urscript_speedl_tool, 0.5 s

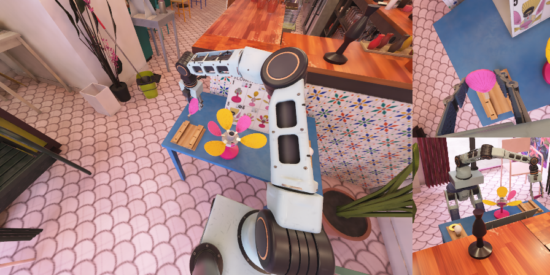R -65 545 607, 3 96 29, 84 13 -53, 65. Base. Camera 732, 0 83 56, 100 0 0

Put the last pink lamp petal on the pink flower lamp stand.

speedl(in_tool([0.031, 0.160, -0.145, 0.53, 0.10, 1.42]), a=5)
rq_move(145)
set_base([0.000, 0.000, 0.000])
